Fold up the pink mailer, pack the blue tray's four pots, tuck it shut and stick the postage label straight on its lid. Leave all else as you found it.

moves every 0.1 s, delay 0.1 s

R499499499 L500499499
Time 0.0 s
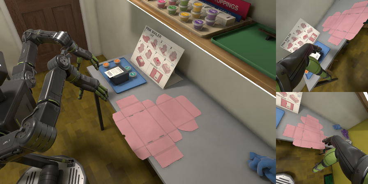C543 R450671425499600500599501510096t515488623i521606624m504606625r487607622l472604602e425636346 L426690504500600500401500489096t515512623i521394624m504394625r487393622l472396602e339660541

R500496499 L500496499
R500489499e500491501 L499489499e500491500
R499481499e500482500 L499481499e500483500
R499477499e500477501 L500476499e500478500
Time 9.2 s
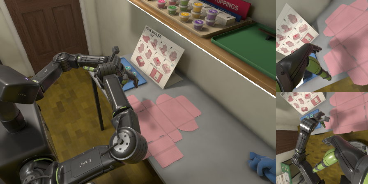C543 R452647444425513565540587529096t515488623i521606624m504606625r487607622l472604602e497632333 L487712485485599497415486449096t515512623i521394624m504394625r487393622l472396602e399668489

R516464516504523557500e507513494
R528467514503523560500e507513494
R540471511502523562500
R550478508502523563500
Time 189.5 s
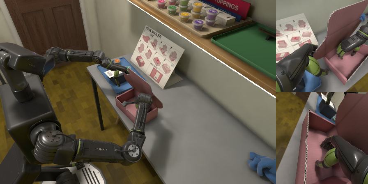C543 R503741466503600501480499598056t513509624i521581625m504581625r488581621l474583609e493702370 L481713499528588462407514466064t515492624i520411625m504415625r487415621l472412610e373683527

Rt503514500i500495500m500498500 L509501482i502508501
Rt504519499i500492500m500496500 L506501488i502509501
L501502494i502510501m501502500
Rt504517499i500495500 L493502506i502511500
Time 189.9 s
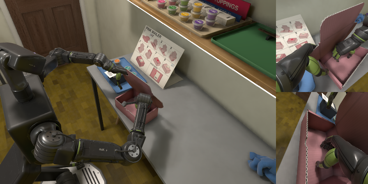C543 R502741465504600501480500598052t512510624i521577626m504578625r488581621l474583609e493701369 L485713493528588462407514466065t515492624i520410625m504413625r487415621l472412610e377684527

Rt503511499i500499499m500501500 L485502517m501503500
Rt503505500i500502500 L481501524i500511500m500502500
Rt502500500i500504500m500502500 L481500524i499509500m499500500
Rt502498500 L488500515
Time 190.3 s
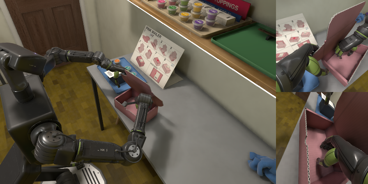C543 R503741466503600501480499598042t514519624i521575625m504578625r488581621l473582609e493701370 L479713500527588461407514467061t515492624i522417625m504416625r487415621l472412610e368683528

Rt502497501i500502500 L496500505m500499500
Ri500502500m500501500 Li500502500
Rt502497501 Li499501500
L500499499i499500500
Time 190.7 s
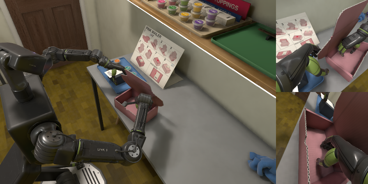C543 R503741466503600502481499598045t513518624i521578625m504579625r488581621l473582609e493702370 L477713503527588461407514467060t515492624i522420625m504415625r487415621l472412610e367683528

L507499501i499499500
R500503499t502496500 L517498504i500499500e517498499
L524498506i500498500
R499502498i500501500 L526497507i500497500
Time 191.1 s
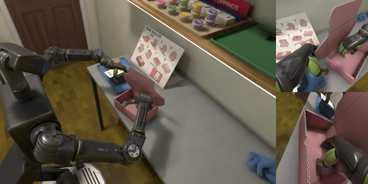C543 R503741466503600502481499598047t514517624i521579625m504580625r488581621l473582609e493701370 L482713505527588461407514467060t515492624i521418625m504415625r487415621l472412610e373682527

R499501498t501497501 L525497507i500497500
R499500498 L525497507
L522498507
L518498507
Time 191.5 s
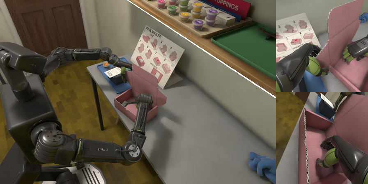C543 R503741466503600502481499598047t514517624i521580625m504580625r488581621l473582609e493701370 L492713508526588461406513467062t515492624i521415625m504415625r487415621l472412610e381683526

L515498507
L515498507
Rt501497500m500501500 L515498507500501500500
Rt501496500 L514499507
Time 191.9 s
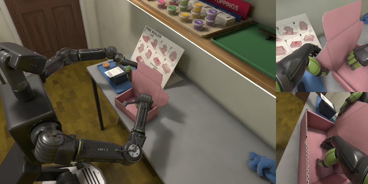C543 R503741466503600502481499598048t514516624i521580625m504580625r488581621l473582609e493701370 L499712512527588461407514467063t515493624i521415625m504415625r487415621l472412610e389683524

Rt502496500 L510499505t500498500
L504499502
Rt502497500
Rt502497501 Lt499497500
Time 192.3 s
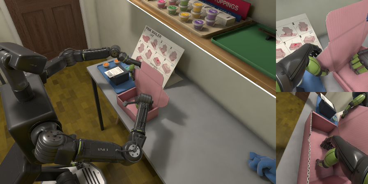C543 R503741466502600502481499598051t515514624i521580625m504580625r488581621l473582609e493701370 L504712514526588461406514468063t516493624i521415625m504415625r487415621l472412610e394683522

hold
Rt502497501 L500499499
R499500499 L498499499
R497498503499498500500 L488500499500498500500t498497500
R495497507498497500500 L477502498500497500500e476498509
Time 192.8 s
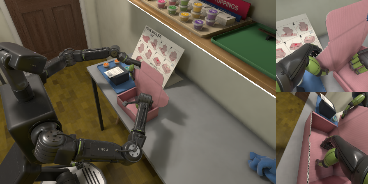C543 R503741467502600501480500598053t515512625i521580625m504580625r488581621l473582609e493701371 L502713514527588461407514467061t515491624i521415625m504415625r487415621l472412610e391683523

R494499509499497500500 L473503498501497500500t499500500
R495503508499497500500t499501499 L473501497500497499500t501501500
R498508503499498500500t499502499 L473502497500497500500t501502500
R499512500 L477502497500497500500
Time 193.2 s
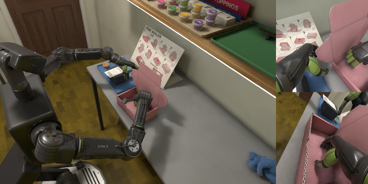C543 R501741470502600499476501597053t516511624i521577625m504580625r488581621l473582609e492700375 L490714513529588463409514462061t515491624i521415625m504415625r487415621l472412610e378683527

Rt499504500i500504501 L487502498
R500512498
Rt499505500i500505501
Rt499506500i500506501
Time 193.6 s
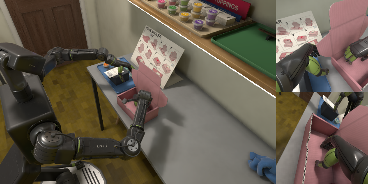C543 R501741470502600500475501597053t516510624i521577625m504580625r488581621l473582609e492700376 L486714513530588463409514461062t515492624i521415625m504415625r487415621l472412610e375683527

Ri500507501
Rt498507500i500508501
Rt498508500 L501499501
Ri500509501 L501500502
Rt498508500
Rt498508500i501509500
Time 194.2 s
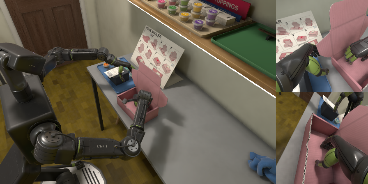C543 R501741470502600500475501597053t516511624i521578625m504580625r488581621l473582609e492700376 L487714513530588463409514461062t515492624i521415625m504415625r487415621l472412610e375683527

Rt498509500i501510500
hold
Ri500509501 L496500496
Rt497509500 L489500491
